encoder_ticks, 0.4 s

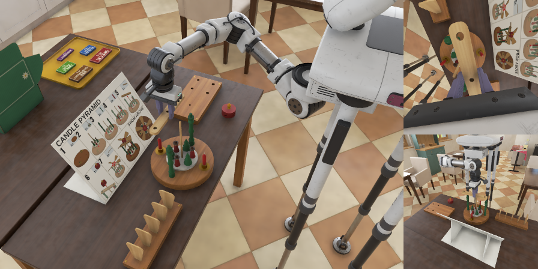R joints 27 110 -80 101 -68 95 -13, 669 218 273, 0 0 -100, 100 0 0, 31. Torso joints 598. Base. Camera 185 992 1146, 28 -62 -73, -91 -41 0
2356,3304,1137,3195,1275,3134,1895,31,598,0,0,2048

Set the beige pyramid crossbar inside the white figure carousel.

2370,3309,1150,3245,1287,3125,1933,0,598,0,0,2048
